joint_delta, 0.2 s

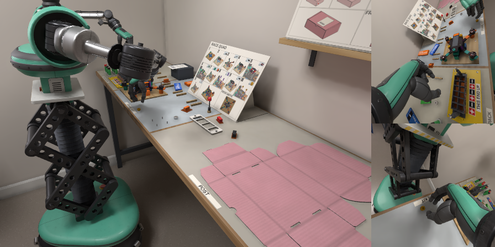R joints 80 57 -94 118 111 -68 -76, 300 -106 54, -1 -2 -100, -63 77 0, 24, tips 15 27 124, 24 66 125, 6 66 125, -10 40 66, -22 39 60. L joints 71 102 -67 118 117 -58 -41, 384 354 185, 0 0 -100, -64 77 -1, 21, tips 15 -22 125, 16 -72 125, 6 -44 75, -10 -40 66, -21 -39 60. Torso joints 293. Base. Camera 2 -1163 494, 40 79 -47, 89 -46 -1

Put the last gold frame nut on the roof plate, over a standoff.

R493495501497500474442499t500500499i500499500m500500500r500500500l500500500 L500500500500500500500499t500500500i500501500m499500501r500500500l500500500 B500500500
